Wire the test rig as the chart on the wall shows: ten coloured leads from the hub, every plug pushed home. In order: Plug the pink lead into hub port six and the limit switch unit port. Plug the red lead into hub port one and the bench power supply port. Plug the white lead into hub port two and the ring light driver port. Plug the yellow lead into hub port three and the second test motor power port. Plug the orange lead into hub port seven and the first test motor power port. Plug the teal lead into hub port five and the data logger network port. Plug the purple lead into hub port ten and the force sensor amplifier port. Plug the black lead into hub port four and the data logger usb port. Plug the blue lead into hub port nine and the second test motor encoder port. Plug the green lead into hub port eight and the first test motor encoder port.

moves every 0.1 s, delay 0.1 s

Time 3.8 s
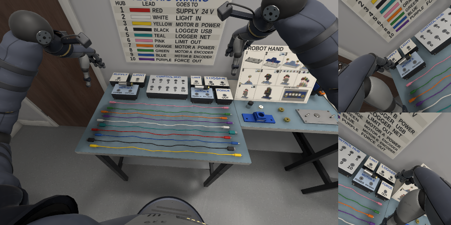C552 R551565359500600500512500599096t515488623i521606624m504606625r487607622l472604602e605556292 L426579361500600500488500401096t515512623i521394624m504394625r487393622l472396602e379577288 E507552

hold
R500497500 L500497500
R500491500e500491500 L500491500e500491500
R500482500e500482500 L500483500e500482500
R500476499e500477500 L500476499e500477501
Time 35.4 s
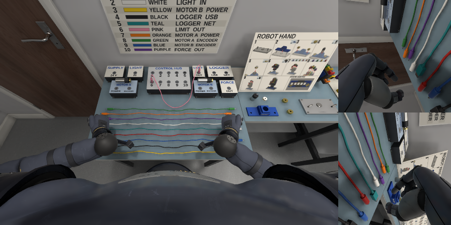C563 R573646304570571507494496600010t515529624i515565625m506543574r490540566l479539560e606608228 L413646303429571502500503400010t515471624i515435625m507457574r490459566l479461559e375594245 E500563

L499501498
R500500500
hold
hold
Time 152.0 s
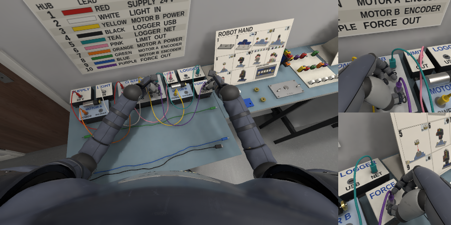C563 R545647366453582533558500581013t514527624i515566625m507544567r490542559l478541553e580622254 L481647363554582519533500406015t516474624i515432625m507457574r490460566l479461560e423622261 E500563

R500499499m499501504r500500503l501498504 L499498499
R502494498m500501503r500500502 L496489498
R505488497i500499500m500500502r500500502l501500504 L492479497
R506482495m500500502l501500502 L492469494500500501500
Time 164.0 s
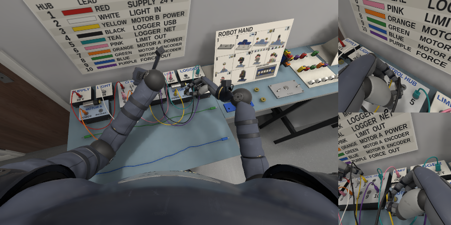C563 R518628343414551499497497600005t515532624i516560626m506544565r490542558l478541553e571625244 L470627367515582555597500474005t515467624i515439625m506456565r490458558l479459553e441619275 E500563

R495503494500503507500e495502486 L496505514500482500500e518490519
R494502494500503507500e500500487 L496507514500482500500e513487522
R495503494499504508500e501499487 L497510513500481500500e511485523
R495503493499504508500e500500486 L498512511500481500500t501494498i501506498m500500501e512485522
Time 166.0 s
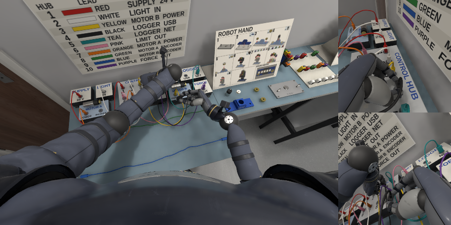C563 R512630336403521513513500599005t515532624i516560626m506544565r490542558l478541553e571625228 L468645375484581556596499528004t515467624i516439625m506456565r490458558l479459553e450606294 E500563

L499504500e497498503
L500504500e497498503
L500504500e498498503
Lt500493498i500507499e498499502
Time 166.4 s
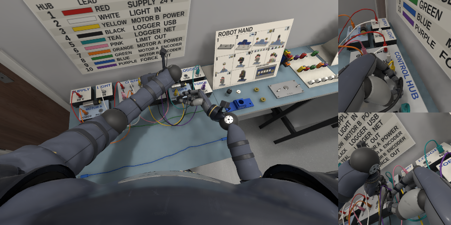C563 R512630336403521513513500599005t515532624i516560626m506544565r490542558l478541553e571625228 L468646375484581556596499528004t515467625i516439625m506456565r490458558l479459553e449605295 E500563

Lt500492497i500508498m500500499l500500499
Lt501490497i501510497m500499498r500499499l500499499
Lt501489497i502511497r500499498
Lt501485495i502515495
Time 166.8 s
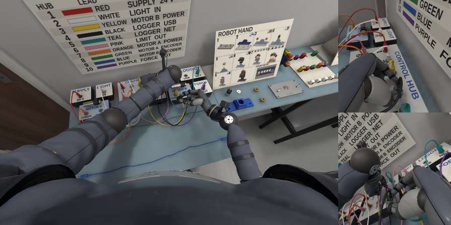C563 R512630336403521513513500599005t515532624i516560626m506544565r490542558l478541553e571625228 L468646375484581556596499528004t515467624i516440625m506455564r490457557l478459552e449605295 E500563

L500502500t502474490i504525490
L500503500t504468485i506531484e498498502
L500506500t504468485i506531484l500500499e497497503
L500509500t504468485i506531484e498498503
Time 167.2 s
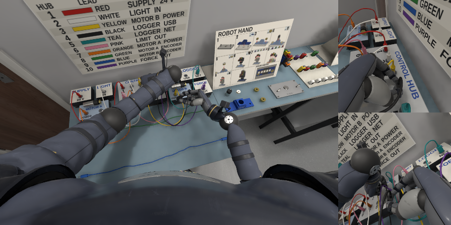C563 R512630336403521513513500599005t515532624i516560626m506544565r490542558l478541553e571625228 L468647376484581556596499528003t515466624i516440625m506455563r490457557l478458552e448604296 E500563

L500511500m500500499e499499502
L499513500e500499501
Le501500500
L500509500
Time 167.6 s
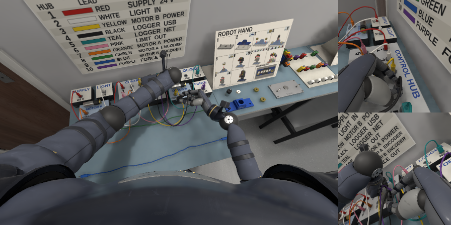C563 R512630337403521513513499599005t515532624i516560626m506544565r490542558l478541553e571625229 L467648376484581557596499528003t516465624i516440625m506455563r490457556l478458551e447603298 E500563

hold
hold
L500505501
L500501501
L500499501
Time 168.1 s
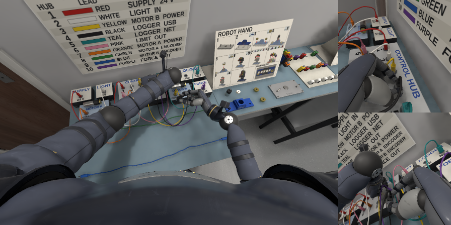C563 R512630336403521513513500599005t515532624i516560626m506544565r490542558l478541553e571625228 L468648376484581556596499528003t516465624i516440625m506455563r490457556l478458551e447604297 E500563

L500498501
L500498500
Lt503474490i505526489r499499499
Lt502480493i504520492
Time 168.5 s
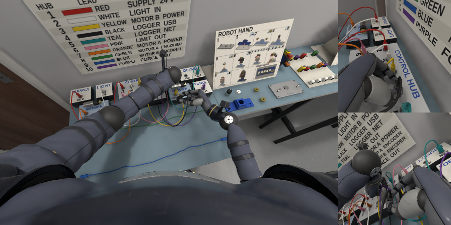C563 R512630336403521513513500599005t515532624i516560626m506544565r490542558l478541553e572625228 L467648375485582556596499528003t515466624i516440625m506455563r490457556l478458551e447603297 E500563

Lt502476491i504524490
Lt502479493i503521492
Lt501486495i500516494m500500502r500501502l500501501
Lt500498499i498504498m500501506r501502506l500501503
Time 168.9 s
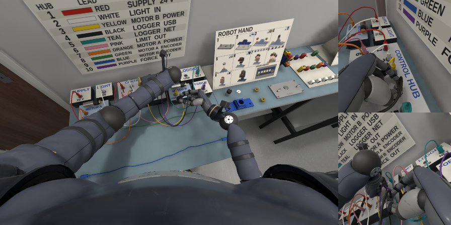C563 R512630336403521513513500599005t515532624i516560626m506544565r490542558l478541553e571625228 L468648375485581556596499528003t515466624i516440626m506455563r489456556l478458551e447603297 E500563

Lt501506500i500495500m500501510r501503509l501503506
Lt501507500i500493500m500501506r500502507l501502507
Lt501507500i499493500r500499503l501501505
L500500500t500504500i499495500m500500502r500500502
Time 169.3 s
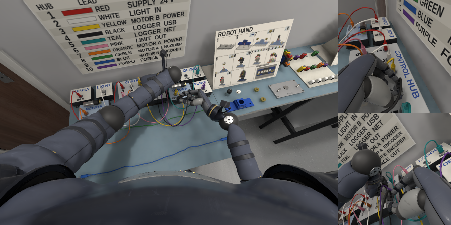C563 R512630336403521513513500599005t515532624i516560626m506544565r490542558l478541553e571625228 L468647375485581556596499528011t515471624i516435625m506456571r490460564l478461558e447603297 E500563

Ll500500501
R500499501499501500500 L500499499m500500502
R501494504497505497500 L501490496m500500502
R502489509495511494500e489502498 L502481492i500501500
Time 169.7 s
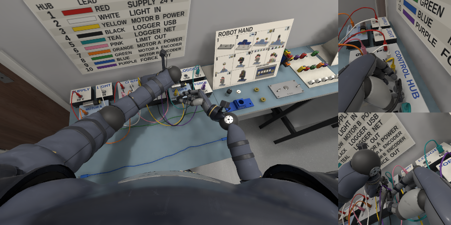C563 R512629337403522514515501599005t515532624i516560626m506544565r490542558l478541553e571625228 L468647375484581556596499528015t515474624i515431625m506457573r490460566l478461559e446604297 E500563

R503489514494514493500e480504501 L503475490i500502500
R504493518493515492500t502509498e472505506 L503475489500501500500t500499500e503509490
R505496519493514493500e471505509 L502478491499506501500i500502500e504515484
R505497517494512494500t501510497i501492498l500500499e475503510 L500482491498512502500e495514484
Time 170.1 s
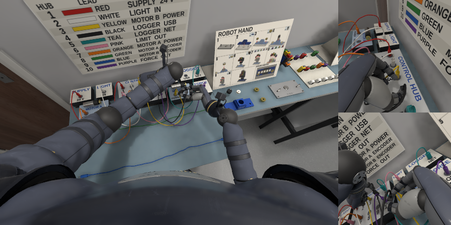C563 R514626344411534530535507594005t515532624i516560626m506544565r490542558l478541553e561627230 L469636371486582556597499526014t515474624i515432626m506457574r490460566l478461559e446607293 E500563

R504499515495511494500t501508498i501493498m500500499e479502510 L497483491498516502500e484512486
R503498515495511494500t501509498i501491498e482502511 L494485490498517502500e477510488
R502499515495511494500t502510497i502489497r500501499l501501499e483502513 L490488489498517502500
R503499515496511494500t501509498i501491498m500500499e485501514 L488490488498518502500
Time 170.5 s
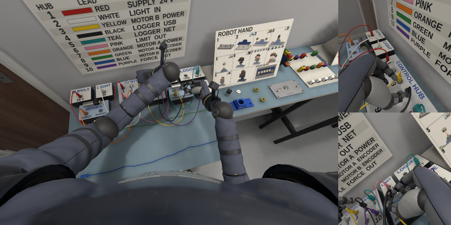C563 R516626351420543541550511586004t515533624i515560626m506544565r490542558l478541552e553627235 L468629367497583555600502503013t515473624i515433626m506457574r490460566l478461559e436611288 E500563

R503499515495510494500t501507498i501493498e487500515 L487493487497518502500
R503498515495510494500e489499518 L487493488498518502500
R503499515495510494500m500500501r500500501l500500501e491499518 L486494488498518502500
R503500514495510495500l500499501e492499519 L486494488498518502500
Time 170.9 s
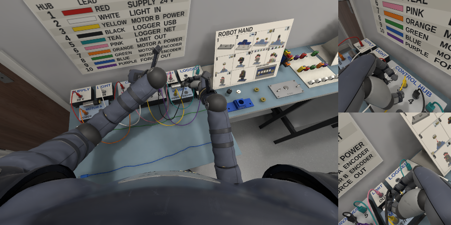C563 R518626358431553549564512576005t515532624i515560626m507544564r490543557l479542552e548627242 L463626361509585552597505476013t515473624i515433626m506457574r490460566l478461559e421612283 E500563

R502499515495511495500e494499521 L486494488497517502500
R503498515495511494500m500500501e496498523 L485494488497517502500
R503499516495510494500e498497525 L485495489498518502500
R502499516495510494500e499496526 L486496488498518502500
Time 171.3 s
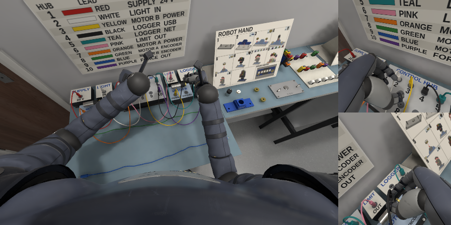C563 R519626364444562555576511564005t515532624i515560626m507544565r490542558l478541553e546626252 L457624356519587545587506451013t515473624i515433626m506457574r490460566l478461559e405609277 E500563

R503499515495510495500e500495526 L486495488498518501500
R503500515495510495500e501494527 L485495488497518501500
R503501515495510494500e502492528 L485495488497518502500
R503502515495511494500e502491528 L486494489498518502500
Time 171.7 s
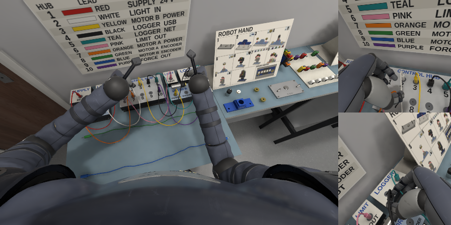C563 R521626371458570557585509552005t515533624i515560626m507544565r490542558l478541553e547624263 L451622350528590535570506429013t515473624i515433626m506457574r490460566l478461559e390602270 E500563

R503504515495511495500e502490528 L486495489498518502500
R502506515495510495500e502489527 L486495489497518501500
R502508513495510494500e501489526 L486495488497518501500
R502510511495510494500e501488524 L486495488498517502500
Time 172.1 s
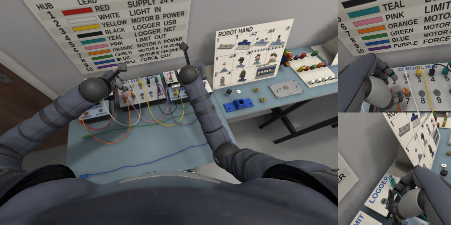C563 R522628378473577558593505537005t515533624i515560626m507544566r490542558l478541553e547619275 L445620345533591524549505413013t515473624i515433626m506457574r490460566l478461559e376590262 E500563

R501511509496509495500i502490497e501489521 L486495488498518502500
R500513506497507496500e503490517 L486494489497518501500
R501515503498504498500e506494511 L486495489497518501500
R501516502e506498504 L487495489498517502500
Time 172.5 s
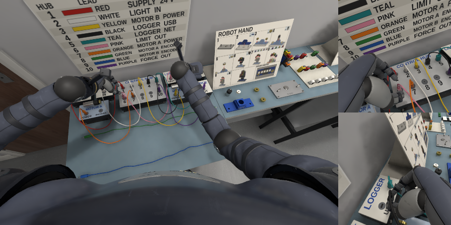C563 R523634381486581556597500525005t515532624i516560626m507544566r490542558l478541553e549615282 L439618339535593511524502403013t515473624i515433626m506457574r490460566l478461559e366575256 E500563

R501515501 L488495489498516502500
R500513499 L489495491498515501500
R500508499 L493497495499509500500
L497499498
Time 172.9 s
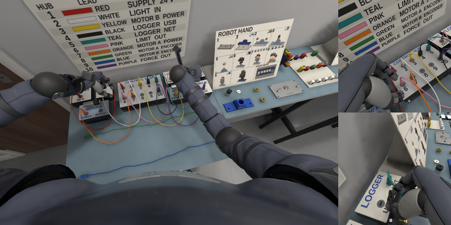C563 R524640381486582556597500525005t515532624i516560626m507544566r490542558l478541553e549616282 L434616335534594501501500400013t515473624i515433626m506457574r490460566l478461559e362565252 E500563

hold
hold
R498500505499501500500e499496507
R497501511e498492513
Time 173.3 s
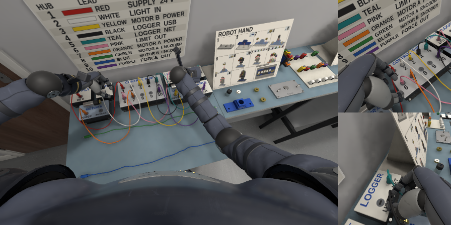C563 R524640382486582556597500525005t515532624i516560626m507544566r490542558l478541553e549615283 L434616335534594500501500400013t515473624i515433626m506457574r490460566l478461559e361564251 E500563

R496503514500502500500e497490515
R497504513e497490514
R498504510500502500500e498491512
R499505508e499493510
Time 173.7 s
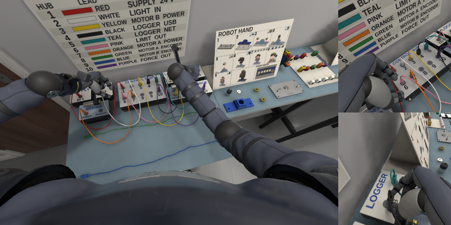C563 R522642387487582556597500522005t515532624i516559626m507544566r490542558l478541553e548611288 L434616334534594500501500400013t515473624i515433626m506457574r490460566l478461559e362564251 E500563

R499506505e501495507
R500506502e503497504
R500505501e502498502
R500504500
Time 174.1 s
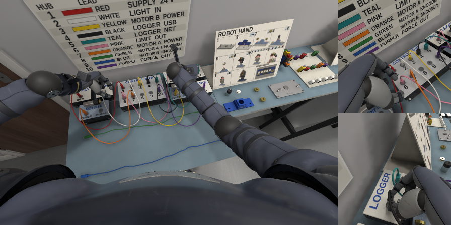C563 R522644389488582556598500521005t515532624i516559626m507544566r490542558l478541553e549609291 L434616335535594500501500400013t515473624i515433626m506457574r490460566l478461559e362564251 E500563

R500503499
R501504499
R501504500
R501504500
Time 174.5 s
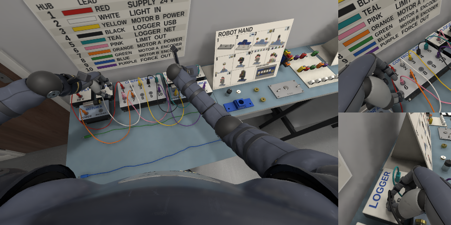C563 R522646389488582556598500522005t515532624i516559626m507544566r490542558l478541553e549609291 L434616335535594500501500400013t515473624i515433626m506457574r490460566l478461559e362564251 E500563

hold
Rt500509498i501489497m500500499
Rt500511497i501488496m500500498r500500499l500501499
R500502500t501512497i502487496
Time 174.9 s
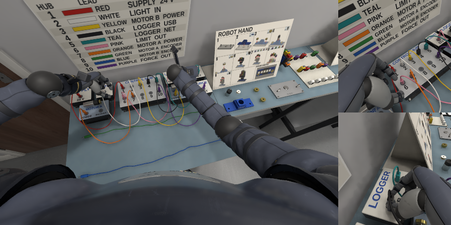C563 R522646389488582556598500521005t515532624i516559626m507544565r490542558l478541553e549610291 L434616335534594500501500400013t515473624i515433626m506457574r490460566l478461559e361564251 E500563

Rt501514496i502485495r500501498
R500501500t501515495i502484494
R500498500i502484494m500501499l500500499
R500495500
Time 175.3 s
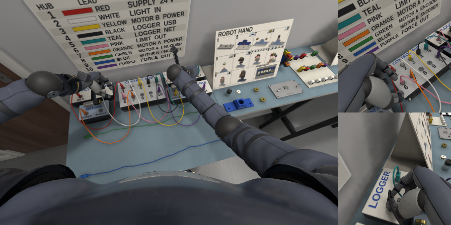C563 R522646389488582556598500522004t515532624i516559626m507545563r490543556l478542551e549610290 L434616335535594500501500400013t515473624i515433626m506457574r490460566l478461559e361564251 E500563

R499495500t501511497i502488496
R498497500t501507498i501492497
R498500500m500499501r500499501l501500501
R499502500m500499502
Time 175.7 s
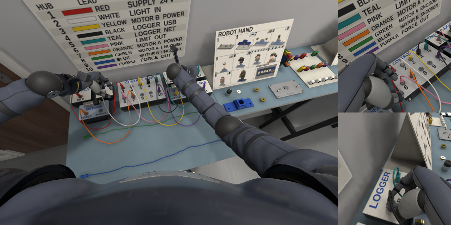C563 R521645389488582556598500521006t514531624i516559626m507545563r490543556l478542551e548609291 L434616335535594500501500400013t515473624i515433626m506457574r490460566l478461559e361564251 E500563

R500503500i501492498r500499502l501499502
R501504500
R501504500
R500504499500501500500t501509498i502491497m500500501
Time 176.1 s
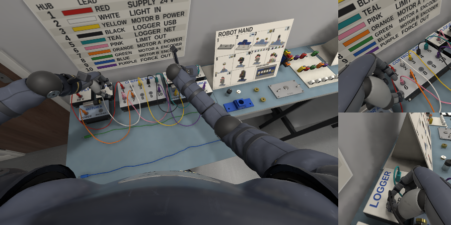C563 R521646389488582556598500522005t515531624i516559626m507544565r490542558l479541553e548609291 L434616335534594500501500400013t515473624i515433626m506457574r490460566l478461559e361564251 E500563

R500504500t501510498i502489497
Rt501511497i502488496m500500499r499501499l500501499
Rt501513497i502487496r499501498
Rt501514496i502485495m500501498
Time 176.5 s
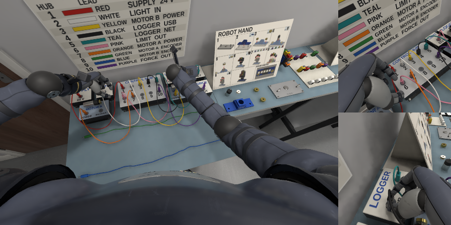C563 R521646389488582557598500521005t516532624i516559626m507544565r490543558l478541552e548609291 L434616335534594500501500400013t515473624i515433626m506457574r490460566l478461559e362564252 E500563

R500502500t501515496i502484494l500500499
R500499500
R501497500m500500499
R503497500t501514496i502486495
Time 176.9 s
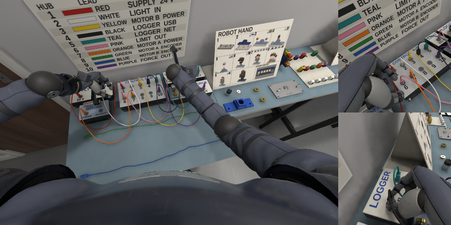C563 R521645389488582556598500521005t515532625i516558626m507545563r489543556l478541551e548609291 L434616335535594500501500400013t515473624i515433626m506457574r490460566l478461559e361564251 E500563

R503498500t501510498i502490497
R502500500t500508498i501492498m500499501
R501502501t501508498r500500501l501500501
R501503501t501509498m500499502r500499501
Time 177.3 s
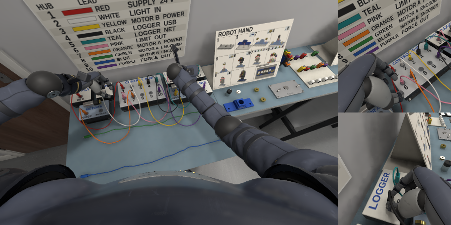C563 R522645389488582556598500521005t514531625i516559626m507545563r489543556l478541551e548609291 L434616335535594500501500400013t515473624i515433626m506457574r490460566l478461559e361564251 E500563

R500503500i501490497
R500504499
R500504499t501510498i502490497r500500501l500500501
R500504500t501512497i502489496
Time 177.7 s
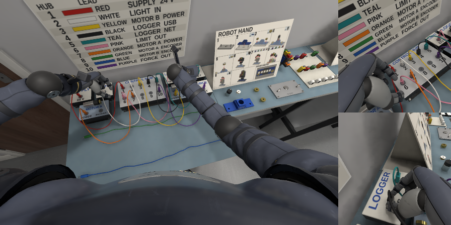C563 R522646389488582557598500521005t515531625i516558626m507544565r490542557l478541552e548610291 L434616335535594500501500400013t515473624i515433626m506457574r490460566l478461559e362564252 E500563

Rt501513496i502487496m500501499r500501499l500500499
Rt501515495i502486495
Rt501516495i502485495
Rt502522492i504478491
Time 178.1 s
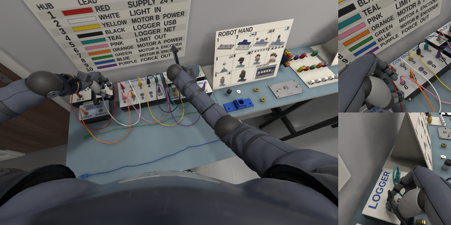C563 R522646389488582556598500521005t515532625i516558626m507545564r490543557l478541552e548610290 L434616335535594500501500400013t515473624i515433626m506457574r490460566l478461559e362564251 E500563

R500503500t503533486i506468484
R500505500t504536484i507465481
R500507500m500500499
R500510500r500500499
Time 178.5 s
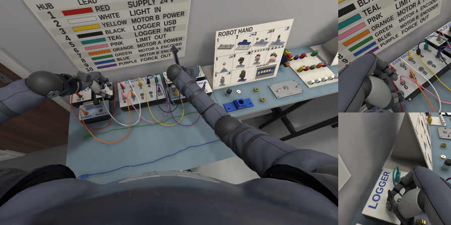C563 R522647389488582557598500521004t515532625i516557626m507545564r490543557l478541551e548610291 L434616335535594500501500400013t515473624i515433626m506457574r490460566l478461559e362564252 E500563

R500512500
R501513500
hold
R500509500
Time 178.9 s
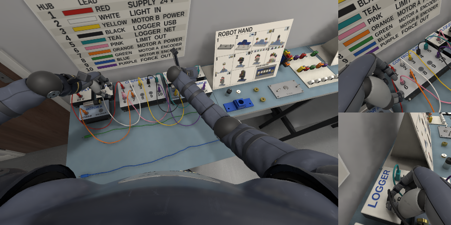C563 R522648390488581557598500521004t515532625i516557626m507545563r490543556l478541551e548610291 L434616335535594501501500400013t515473624i515433626m506457574r490460566l478461559e362564252 E500563

hold
hold
R500505500
R500501500
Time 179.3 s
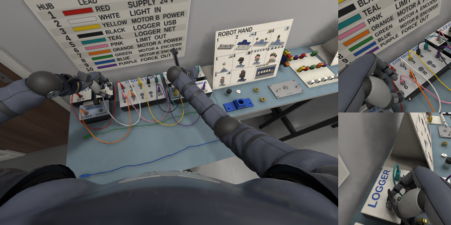C563 R522648390488581557598500521004t515533625i516558626m507545563r490543556l478541551e548610291 L434616335535594501501500400013t515473624i515433626m506457574r490460566l478461559e362564252 E500563

R500499501
R500497500
R500497500
Rt504533486i506468484
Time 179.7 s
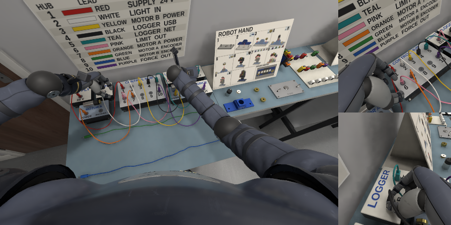C563 R522648389488582556598500521004t515532625i516557626m507545563r490543556l478541551e548610290 L434616334535594500501500400013t515473624i515433626m506457574r490460566l478461559e362564251 E500563

Rt505536484i507465481
hold
Rt505535484i507465481 Lt500498500i500502500
Rt503526490i505474488m500500502r500499502l500500501 Lt500496499i500505499
Rt502509497i502493496m500498504r500499504l501499503 Lt500498500i500502500
Rt501496500i500507499m499499509r500498508l500499505 Lt500497499i500504499
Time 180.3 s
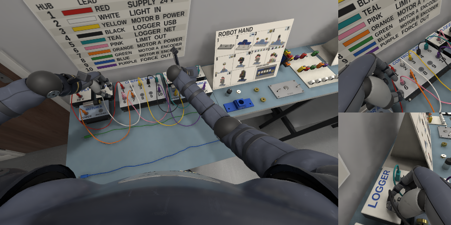C563 R522648389488582556598500521004t514532625i516558626m507544565r490542558l478541552e548610290 L434616334534594500501500400009t515470624i515436625m506457574r490460566l478461559e361564251 E500563

Rt501494500i499509499m499499505l501499504 Lt500501500i500499500
Rt501494500i498509500m500500503
Ri499506500m500500502r500500502l500500502 Lt500501501
Rt500499500r500500502l500500502
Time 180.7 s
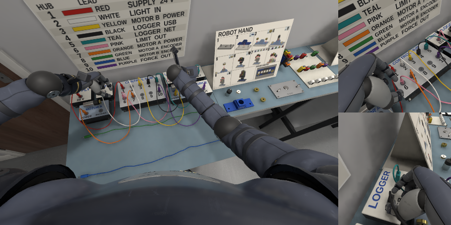C563 R522647389488582556598500521014t515526625i515567625m506543571r490541564l478540557e548610290 L434616335534594500501500400010t515471624i515436625m506457574r490460566l478461559e361564251 E500563

R500499499m500500502 L500501499500500501500
R501490495t500501500m500500502e507501500 L498503492499500504500
R502479491m500500502l501500501 L496505484499499507500
R504471488499499499500i499500501 L494507478499498509500
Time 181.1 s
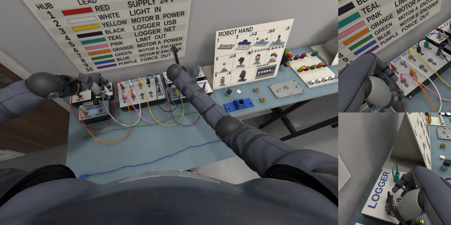C563 R522642387488582556598500521014t515527624i515568625m506543573r490540566l478540558e550610290 L433617331529596500501499400009t515471624i515436625m506457574r490460566l478461559e361563250 E500563

R504468486498497497500 L493507476499497511500
R505472484496493493500i500498500l500499501 L492508479499497511500
R506479483494490490500 L492507484499498510500
R508488479493489489500 L491507487499498509500
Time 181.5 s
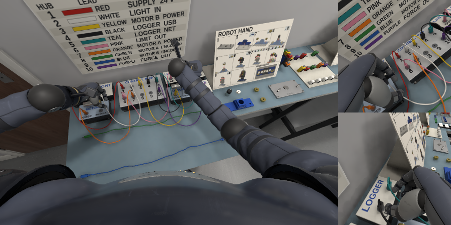C563 R525631380491586551595492530014t515527624i515567625m506543574r490540566l479539559e556611289 L429620322515599499505499400009t515471624i515436625m506457574r490460566l478461559e360560248 E500563

R510494476493489488500e523503493 L491507490499498509500
R511499474493489488500e525503492 L490508492498498509500
R511501474492488488500e525502491 L489508494498498509500
R511503474492488489500 L489508494499498509500
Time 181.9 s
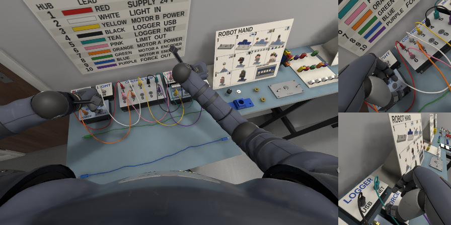C563 R529630369499592540586480547013t515527624i515567625m506543574r490540566l478539560e566612285 L424624319501600498509497400009t515471624i515436625m506457574r490460566l478461559e360561248 E500563

R512503475493489489500 L489507494499498509500
R511504474493489488500 L490507494499498510500
R511504474493488488500 L490507493499498510500
R511504474493488488500 L490508492499498509500
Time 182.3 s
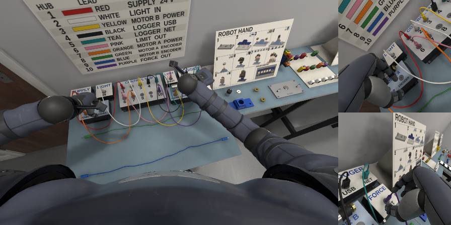C563 R535631357509595531572472564013t515527624i515567625m506543574r490540566l478539560e576613280 L419627316488599496512498401009t515471624i515436625m506457574r490460566l478461559e361564248 E500563

R511504474492489489500e524496492 L490508491499498509500
R511504474492489489500 L490508490499498509500
R511503475493489488500 L490508489499498510500
R511504474493489488500 L491507488499498510500
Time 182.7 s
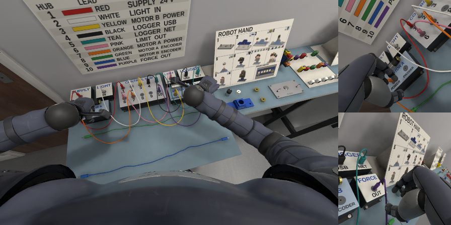C563 R541633344523595523552468579013t515527624i515567625m506543574r490540566l478539560e586611276 L413631311473596494516498401009t515471624i515436625m506457574r490460566l478461559e362567248 E500563

R511504473493488488500 L492508486499498509500
R511504473493488489500 L492508484499498509500
R511504474493489489500e520492493 L493508483499498509500
R511505474492489488500e519491494 L494508482499498509500
